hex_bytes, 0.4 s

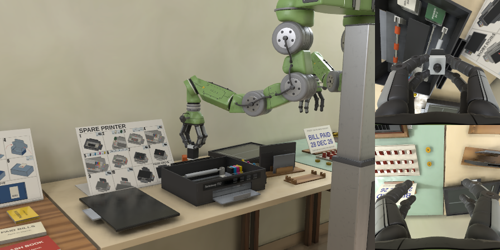R 650 281 2094, 0 100 0, -83 0 -56, 99, tips 19 -58 146, 18 58 146, -18 57 147, -18 -57 146. L 25 382 1697, -1 100 -1, -80 0 60, 27, tips 19 21 146, 18 -22 146, -18 -21 146, -18 22 146. Base. Camera 567, 0 17 99, 100 0 0

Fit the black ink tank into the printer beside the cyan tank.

7FD7FB80380080080036B8008008008008008008008008008008008003D65C97FE80181B983E7E800800800800800800800800800800800800800800800
